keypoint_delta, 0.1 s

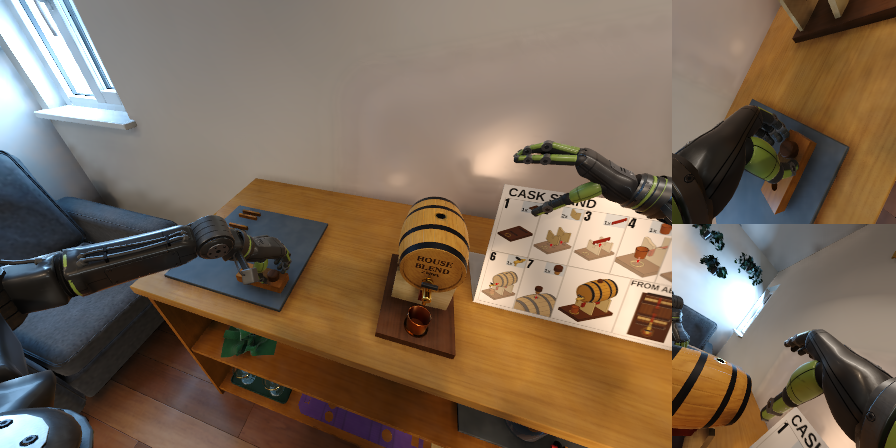R 379 258 443, -67 57 48, -46 -82 34, 96, tips 15 -13 123, 21 106 124, 4 107 125, -13 106 121, -27 102 104. L -162 518 443, -10 99 11, -75 0 -66, 38, tips 15 -19 124, 21 -72 125, 4 -73 126, -12 -73 122, -27 -73 109. Base. Head 18 39. Camera 576, 0 63 78, 100 0 0

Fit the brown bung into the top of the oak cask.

R500500500t500500500i500500500m500500500r500500500l499502498 L500503500507499506494499495t500496500i500505500m500505500r500505500l500505500 B500500500
